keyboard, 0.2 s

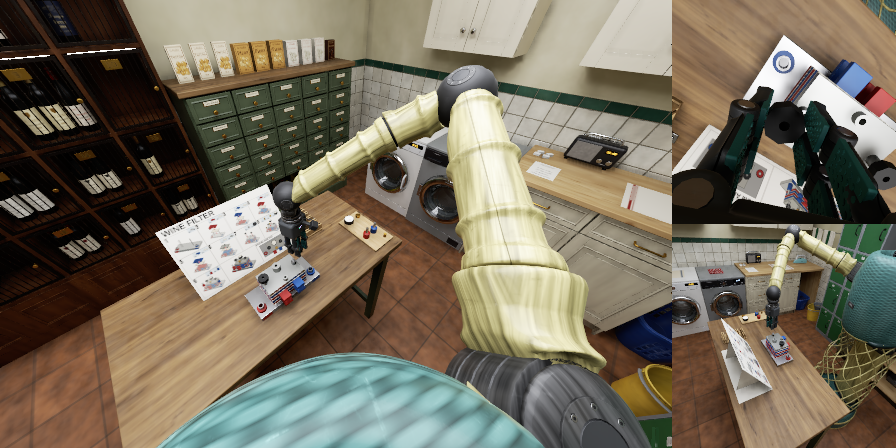R -140 631 523, 0 100 0, -47 0 -88, 31. Base. Camera 811, 0 70 71, 100 0 0

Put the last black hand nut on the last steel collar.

> a14 f4 s13 q8 x10
